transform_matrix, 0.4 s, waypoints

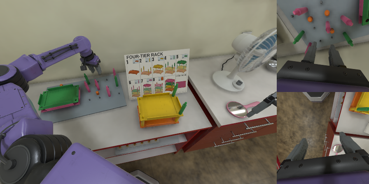R 400 -234 372, 0 0 -100, 56 83 0, 94. L 532 547 164, 17 3 -98, -20 98 -1, 38. Base. Head 27 51. Camera 118 34 691, 56 28 -78, 45 -89 0
right matrix: -0.826 0.563 -0.001 0.400 0.563 0.826 0.002 -0.234 0.002 0.001 -1.000 0.372; gripper: 0.094
left matrix: -0.964 -0.204 0.171 0.532 -0.202 0.979 0.029 0.547 -0.174 -0.007 -0.985 0.164; gripper: 0.038
base: 0.000 0.000 0.000
head: 0.465 0.891

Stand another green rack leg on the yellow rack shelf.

right matrix: -0.826 0.563 -0.002 0.400 0.563 0.826 0.002 -0.233 0.002 0.001 -1.000 0.372
left matrix: -0.963 -0.206 0.174 0.517 -0.203 0.979 0.035 0.656 -0.177 -0.002 -0.984 0.138
